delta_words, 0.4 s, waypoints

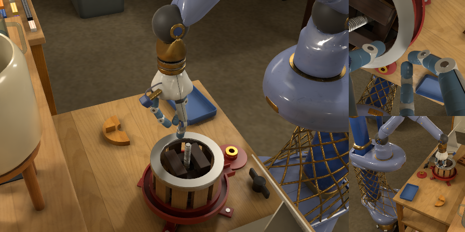R 15 658 696, 4 100 -7, -40 8 91, 25, tips 0 -41 147, 9 5 147, -9 5 147. Base. Camera 843, 2 68 74, 100 -3 0

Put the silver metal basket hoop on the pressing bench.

R left 3 down 28 away 2 tipnear 1 tipleft 1 close 1t500500500i500500500m500500500
